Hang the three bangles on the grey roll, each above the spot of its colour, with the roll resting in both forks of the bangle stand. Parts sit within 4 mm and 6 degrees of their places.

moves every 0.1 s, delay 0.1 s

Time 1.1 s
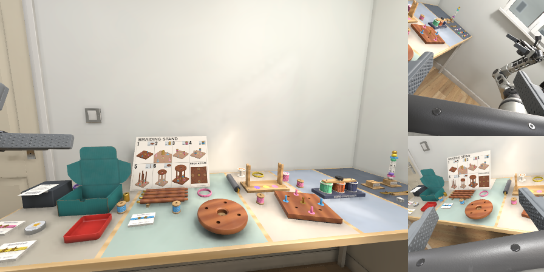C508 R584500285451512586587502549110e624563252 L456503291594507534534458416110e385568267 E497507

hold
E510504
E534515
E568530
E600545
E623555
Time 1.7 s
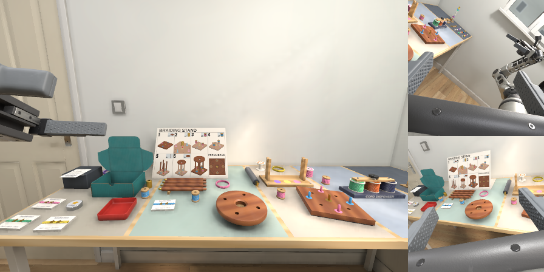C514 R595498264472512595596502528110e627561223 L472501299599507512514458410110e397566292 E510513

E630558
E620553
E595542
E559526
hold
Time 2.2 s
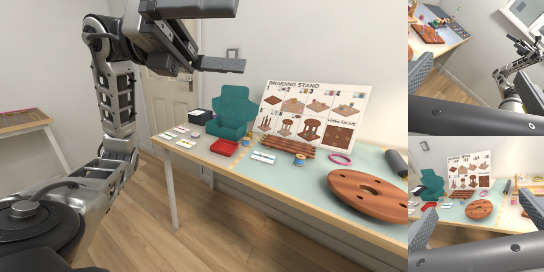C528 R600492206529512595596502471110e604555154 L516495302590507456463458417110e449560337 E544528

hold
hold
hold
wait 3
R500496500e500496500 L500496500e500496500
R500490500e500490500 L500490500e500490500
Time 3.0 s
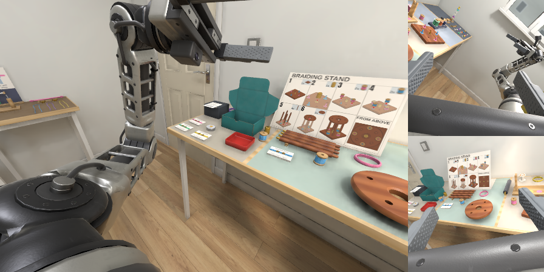C529 R599491202532512594595502467110e601554150 L519494301588507453460458419110e454559339 E546529

R500484500e500484500 L500484500e500484500
R500478500e500479498 L500478500e500478501
R500474500e499475496 L500474500e500474502
R500477500e499477498 L500476500e500476501
R500478500e500478499 L500478500e500478500
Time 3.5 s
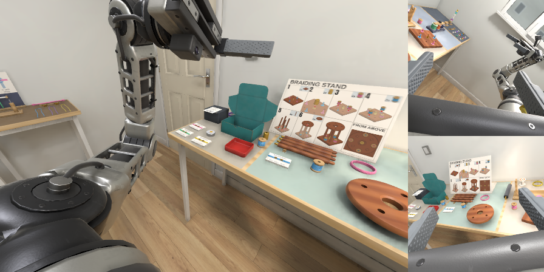C529 R599489202532512594595502467110e601553149 L519492301588507453460458419110e454558340 E546529

R500479500e500479500 L500480500e500480500
R500481500e500481501 L500481500e500481500
R500482500e500481501 L500481500e500481500
R500481500e500481500 L500481500e500481500
R500481500e500481501 L500482500e500482499
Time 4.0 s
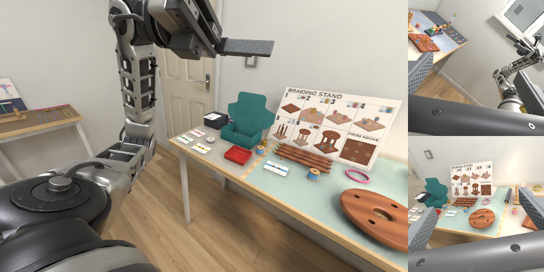C529 R599489202532512594595502467110e601553149 L519492301588507453460458419110e454557340 E546529

R500480500e500480501 L500480500e500480499
R500478500e500478501 L500478500e500478500
R500478500e500478500 L500478500e500478500
R500482500e501482502 L500482500e500482499
R500488500e501488505 L500488500e499488498
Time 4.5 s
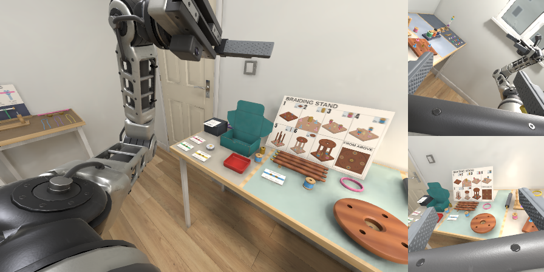C529 R599490202532512594595502467110e601553149 L519493301588507453460458419110e454558340 E546529

L500495500
R500499500
hold
hold
hold
E498501
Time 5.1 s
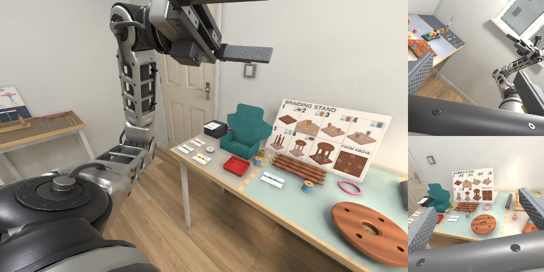C529 R599492202532512594595502467110e601555150 L519494301588507453460458419110e453560339 E546529

E483507
E454519
E419533
E389545
E371553
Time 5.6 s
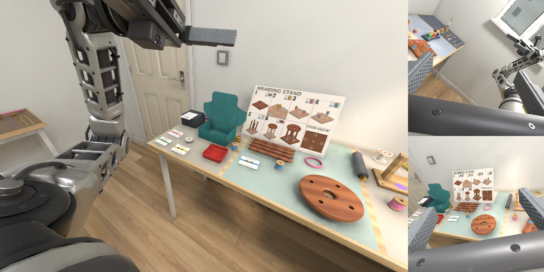C537 R602488238498512599600502501110e621551190 L492491305599507485490458410110e418556318 E526537

E367555
E379550
E406539
E442524
hold
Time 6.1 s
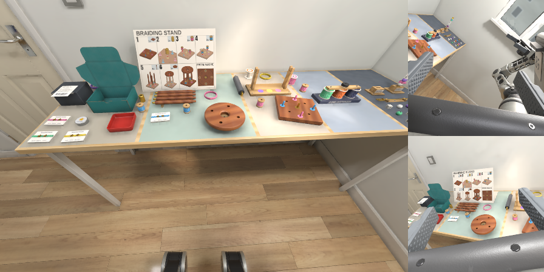C550 R583484290449512585586502551110e624547258 L455487293593507536536458417110e384552268 E496549

hold
hold
hold
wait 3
B500500503
B501500508
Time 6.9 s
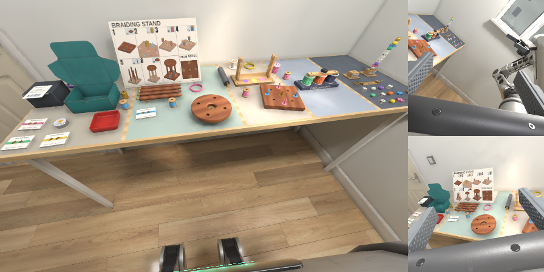C551 R581483293446512583584502554110e622546262 L453486292592507540539458418110e383552264 E494550

B502500514
B503500521
B503500527
B504500532
B505500537
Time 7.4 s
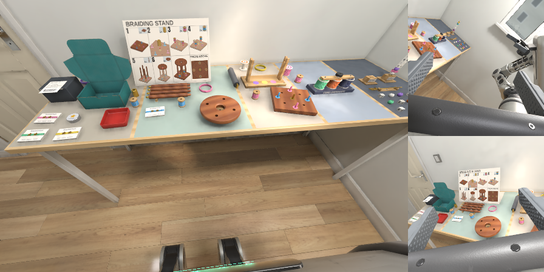C551 R581483293446512583584502554110e622546263 L453486292592507540539458418110e383552264 E494550

R499500501 B506500543
L499500500 B506500549
B507501553
B507501558
B508501562
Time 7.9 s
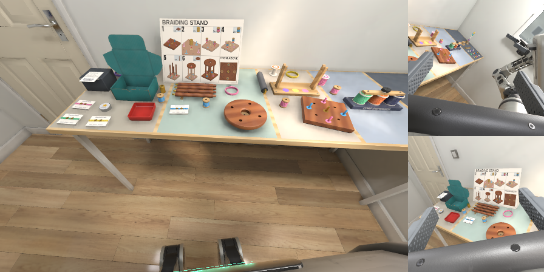C551 R580483293446512583584502554110e622546262 L453486292592507540539458418110e383552264 E494550

B508500567
B509500570
B509500574
B510501576
B510501579
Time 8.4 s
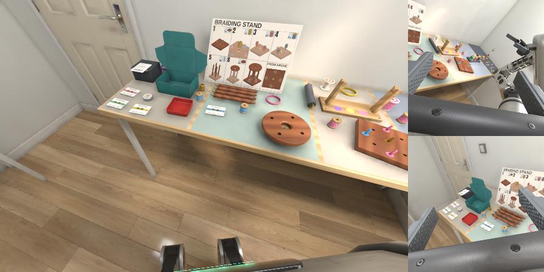C551 R580483294446512583584502554110e622546262 L453486292592507540539458418110e382552264 E494550

B510501582
R500500501 B511501584
L500500499 B511501585
B511501586
B511501587
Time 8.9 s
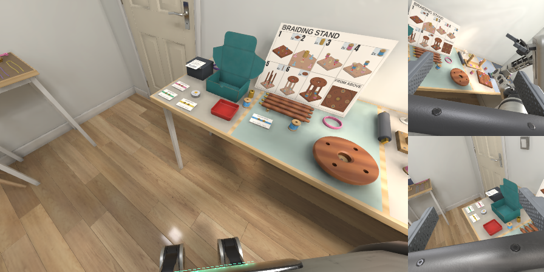C551 R580483294446512583584502554110e622547262 L453486292592507540539458418110e383552264 E494550

B511501587
B511501587
B511501587
B511501585
B510500584
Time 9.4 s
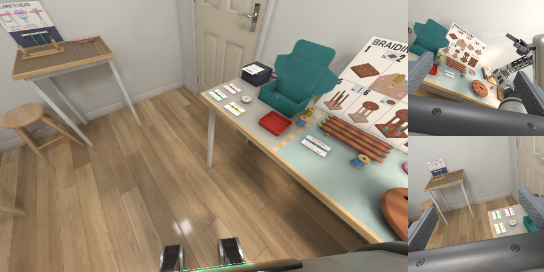C551 R580483294446512583584502554110e622547262 L453486292592507540539458418110e383552264 E494550

B510500582
R500500499 B510501580
B510501577
B509501574
B509501571
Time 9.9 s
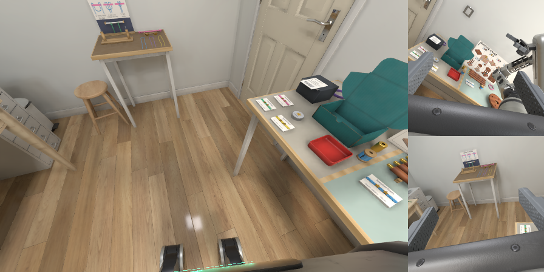C551 R580483294446512583584502554110e624547259 L453486292592507540539458418110e384552266 E494550

B509500567
B508500563
B507500558
B507501554
R500500499 B506500549
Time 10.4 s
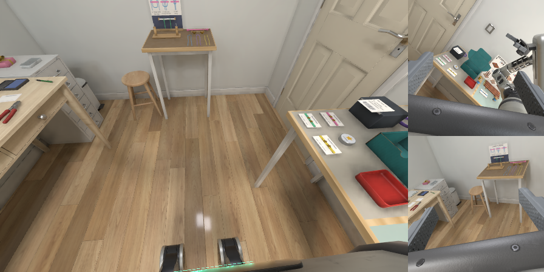C551 R580483294446512583584502554110e622547263 L453486292592507540539458418110e383552264 E494550

B505500544
R501500499 L501500500 B505500538
B505500533
B504500527
B502500521
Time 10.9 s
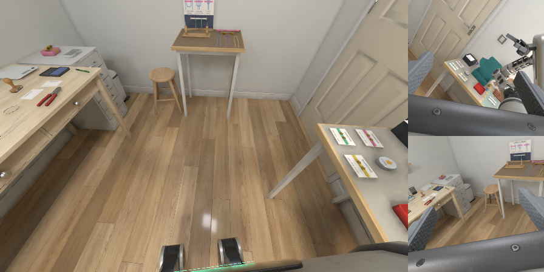C551 R580483294446512583584502554110e622547262 L453486292592507540539458418110e383552264 E494550

B501500515
R501500499 L501500500 B501500509
hold
B504500499
B508500495
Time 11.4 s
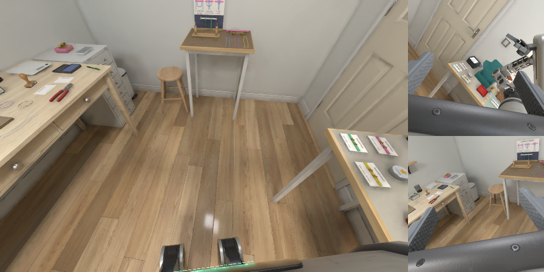C551 R581483293446512583584502554110e622547263 L453486292592507540539458418110e383552264 E494550

B514500492
R500500501 B519500488
B525500485
B530500482
B535499479
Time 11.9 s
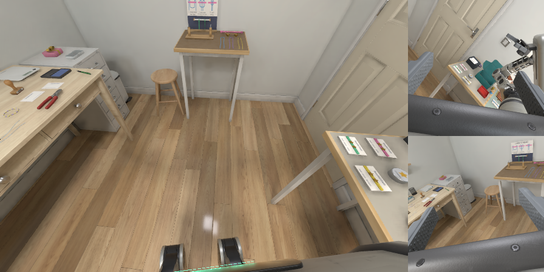C551 R581483293446512583584502554110e622547263 L453486292592507540539458418110e383552264 E494550

L500500501 B540499476
B544499473
B548499471
R500500500 B553498469
B557498466
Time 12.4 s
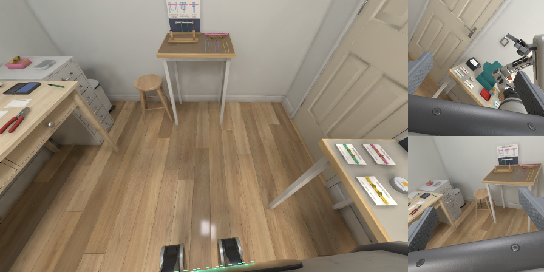C551 R581483293446512584584502554110e623546263 L453486292592507540539458418110e383552264 E494550

B560498463
B563498462
B566498460
B569497459
B571497457
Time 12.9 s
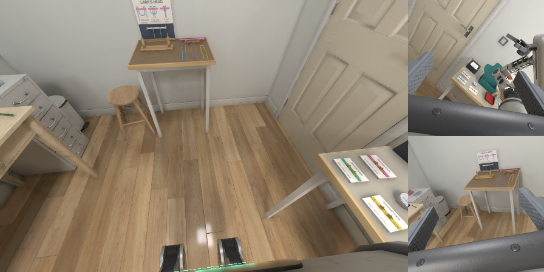C551 R581483293446512584584502554110e623546262 L453486292592507540539458418110e383552264 E494550

B572497456
B574497455
B575497455
L501500501 B575497455
B575497454
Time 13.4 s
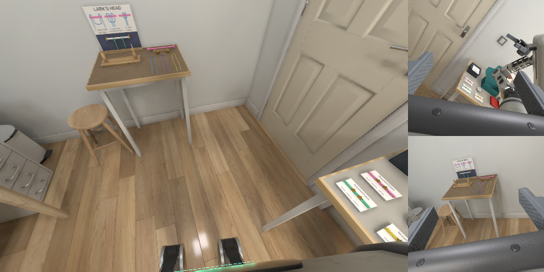C551 R581483293446512583584502554110e622546260 L453486292592507540539458418110e382551258 E494550

B575497454
B575497455
B574497456
B572497457
B570497458
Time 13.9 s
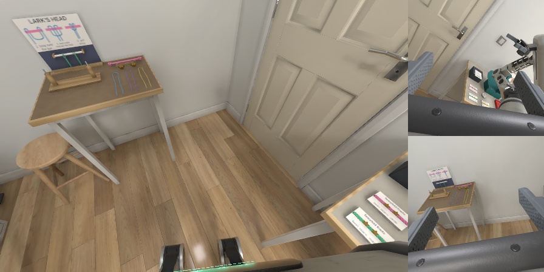C551 R581483293446512583584502554110e623546262 L453486292592507540539458418110e383551264 E494550

B568497459
B565498460
B562498462
B559498464
B556498467
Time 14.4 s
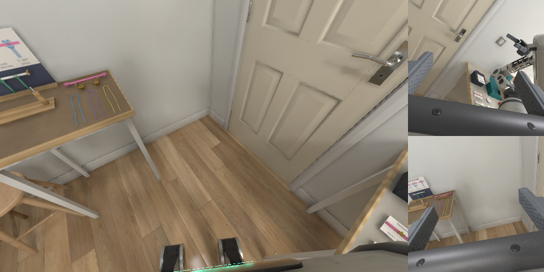C551 R581483293446512583584502554110e623546262 L453486292592507540539458418110e383551264 E494550

L500500500 B552499469
B547499471
B543499474
B538499477
B533499480
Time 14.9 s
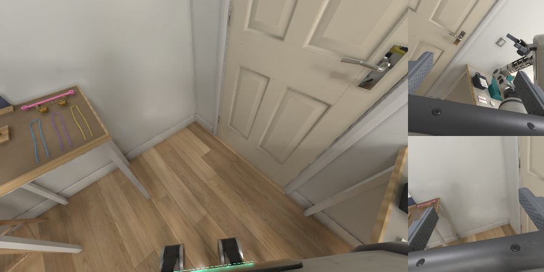C551 R581483293446512583584502554110e622546261 L453486292592507540539458418110e383551261 E494550

B528500483
R500500499 B523500486
R499500500 L499500499 B518500489
B513500492
B507500496
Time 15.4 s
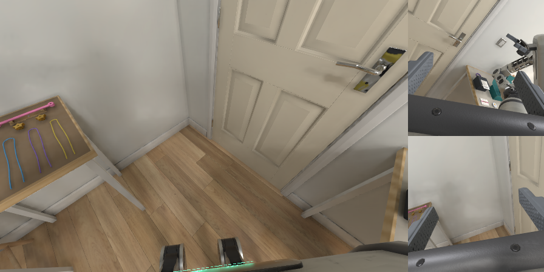C551 R581483293446512583584502554110e622546262 L453486292592507540539458418110e383552264 E494550

hold
hold
hold
hold
E499499
E486498
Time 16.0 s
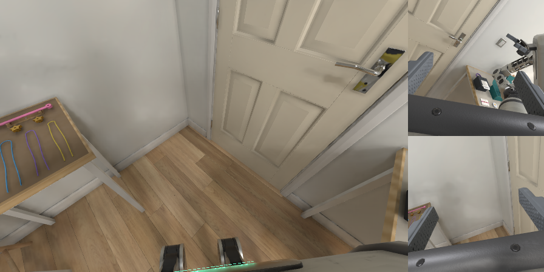C551 R581483293446512583584502554110e622546262 L453486292592507540539458418110e383552264 E494550

E460494
E425489
E393484
E369481
E359480
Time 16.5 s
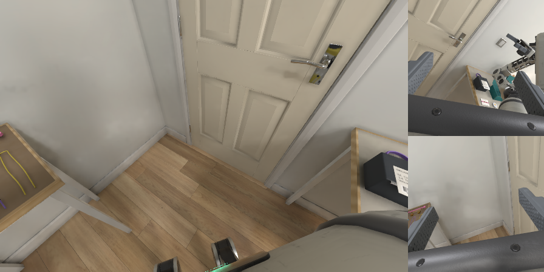C548 R556484315422512562563502578110e606547299 L436487273574507567563458435110e378553225 E476547

E362480
E379483
E407487
E444492
hold
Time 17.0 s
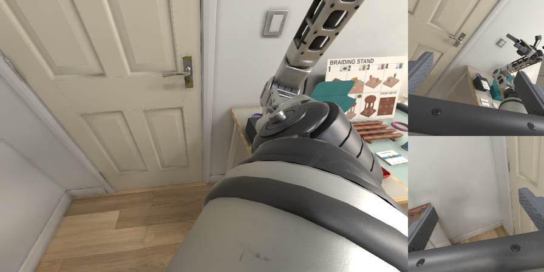C543 R493486331401512502503502600110e542549349 L422489225519507598590458486110e406555151 E438542

hold
hold
hold
hold
hold
R501504506499504500500
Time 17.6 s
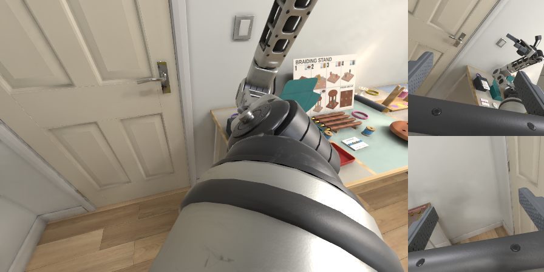C542 R487486331401512497497502600110e535550351 L422489220513507599590458491110e410555146 E435541

R503508512497509500500
R505511518496514499500
R506514522495517499500e502509497
R507516524494518499500e510512494
R507516525494519499500e515513493
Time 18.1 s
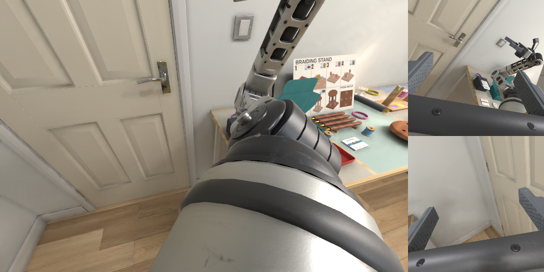C542 R489493340403513520522509597110e536554349 L422489220513507599590458491110e410555146 E435541

R508516525494519499500e516512492
R508516524494519499500e517511491
R508516524494519499500e516511491
R509515525494518499500e518508490
R510512528494518498500e518505492
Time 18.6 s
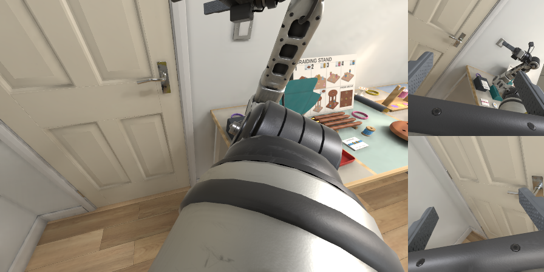C542 R494502355418520553556520580110e544560345 L422489220513507599590458491110e410555146 E435541

R511510530495519498500e516502493
R511512529495519499500
R511515527494519499500
R511517527494519499500e513504492
R511517527494519499500e515503492
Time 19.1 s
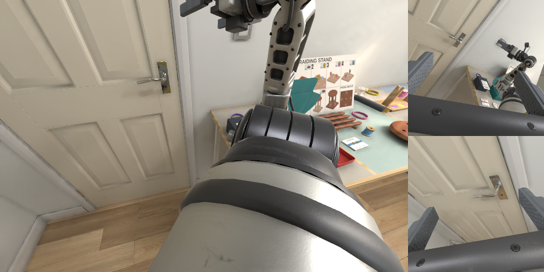C542 R500508369438527574579525557110e551562341 L422489220513507599590458491110e410555146 E435541

R511519526494518499500
R510521525494518499500
R511524523494519499500
R512526521494519499500
R512529518494518498500e514501490
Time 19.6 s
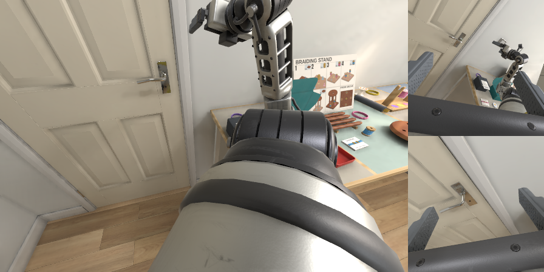C542 R506520382467537587593528524110e555565337 L422489220513507599590458491110e410555146 E435541

R513531516494518498500e521496488
R514531516493518499500e523491489
R515531518493518499497e521488491
R515533519494518499500e518485493
R516534518494519499500e513487496
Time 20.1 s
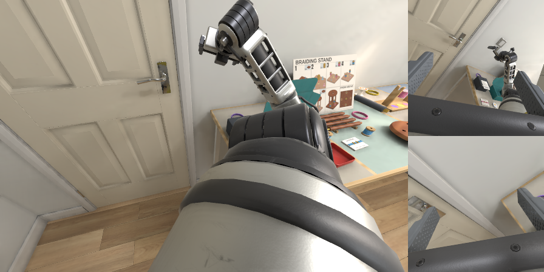C542 R513537391498548588596526488107e566560332 L422489220513507599590458491110e410555146 E435541

R517535518493518499500
R517536518493518499500
R518538518493518498500
R518538518493517498497
R519540517492517499500
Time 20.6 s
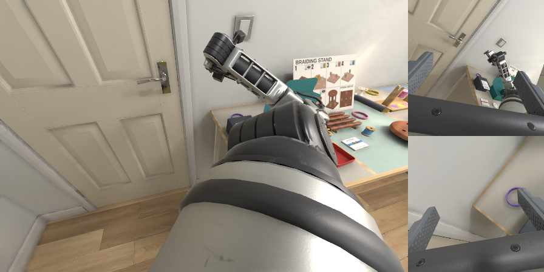C542 R523557401527558577586520454107e567557333 L422490220513507599590458491110e410555146 E435541

R520541517492518499496e498489507
R519541518493518499500e495486510
R519542519493518499500e491488512
R518542520492517499500
R518542519492517499500
